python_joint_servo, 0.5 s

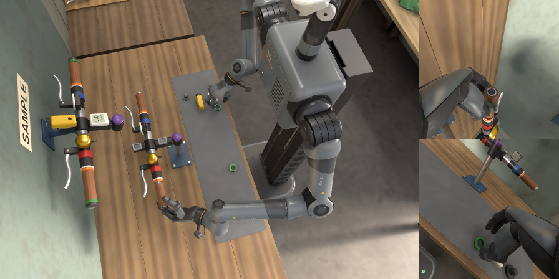R joints -11 79 -73 135 -38 -52 98, 246 -189 908, 0 1 -100, 99 16 0, 44, tips 17 16 123, 26 76 125, 6 77 125, -13 41 66. L joints -7 37 -8 103 93 -29 94, 580 240 1019, 58 -75 31, -51 -4 86, 23, tips 17 -28 123, 25 -67 125, 6 -67 124, -14 -43 56. Torso joints 820. Base. Camera 520 541 2210, -13 -39 -91, -97 25 3
right.servo_j([-0.192, 1.373, -1.268, 2.354, -0.671, -0.901, 1.716])
right.gripper.move(0.044)
right.move_thumb(0.017, 0.016, 0.123)
right.move_index(0.026, 0.076, 0.125)
right.move_middle(0.006, 0.077, 0.125)
right.move_ring(-0.013, 0.041, 0.066)
left.servo_j([-0.127, 0.640, -0.143, 1.799, 1.617, -0.498, 1.638])
left.gripper.move(0.023)
left.move_thumb(0.017, -0.028, 0.123)
left.move_index(0.025, -0.067, 0.125)
left.move_middle(0.006, -0.067, 0.124)
left.move_ring(-0.014, -0.043, 0.056)
torso.move(0.820)
base.move(0.000, 0.000, 0.000)

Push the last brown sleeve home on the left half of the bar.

right.servo_j([-0.191, 1.335, -1.269, 2.301, -0.682, -0.885, 1.722])
right.move_index(0.026, 0.077, 0.125)
left.servo_j([-0.130, 0.639, -0.142, 1.802, 1.618, -0.497, 1.638])
left.gripper.move(0.024)
left.move_thumb(0.017, -0.027, 0.123)
left.move_index(0.025, -0.068, 0.125)
left.move_middle(0.006, -0.068, 0.124)
base.move(0.000, 0.000, 0.003)
